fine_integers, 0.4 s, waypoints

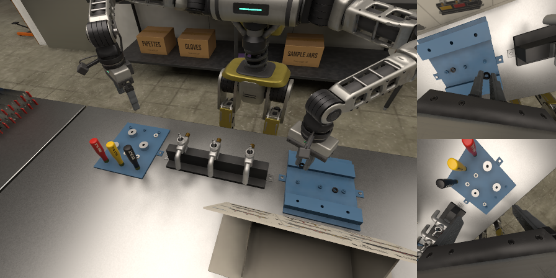R 454 -303 1056, 0 0 -100, -47 -88 0, 110. L 436 272 944, 1 0 -100, -38 -92 0, 15. Base. Camera 896 223 1498, -60 -33 -73, -40 91 -8
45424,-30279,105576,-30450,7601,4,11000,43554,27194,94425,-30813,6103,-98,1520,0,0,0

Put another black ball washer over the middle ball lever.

45421,-30313,105566,-30445,7565,6,11000,46045,13439,102741,-31386,133,-70,1,-4,0,-1
